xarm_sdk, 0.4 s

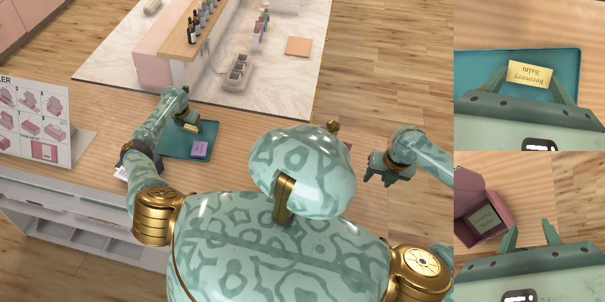R 461 -242 161, 17 8 -98, 1 -100 -8, 50. L 649 425 23, 33 -5 -94, -15 -99 0, 84. Base. Camera -229 -1 1007, 61 19 -76, 28 -96 -2
right.set_servo_cartesian([461.4, -242.0, 160.8, -175.4, -9.9, 0.1])
right.set_gripper_position(384)
left.set_servo_cartesian([649.4, 424.7, 23.0, -179.9, -19.8, -8.8])
left.set_gripper_position(650)
base.move(0.0, 0.0, 0.0)

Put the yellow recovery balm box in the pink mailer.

right.set_servo_cartesian([461.3, -242.0, 161.0, -175.4, -9.9, 0.1])
left.set_servo_cartesian([627.4, 410.8, 81.9, -179.7, -20.0, -11.7])
left.set_gripper_position(600)
base.move(0.1, 0.1, 0.0)
